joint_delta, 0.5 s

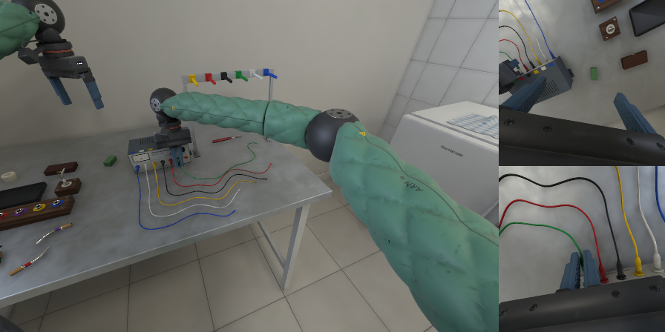R joints 92 -17 -90 66 -80 96 -134, 654 427 43, -16 -10 -98, -61 80 1, 7. L joints 158 83 -136 104 101 -109 20, 593 661 260, 0 0 -100, 0 100 0, 110. Torso joints 490. Camera 145 32 465, 78 21 -59, 26 -97 0

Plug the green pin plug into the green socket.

R499486499466497501479493 L498499499497500502498500
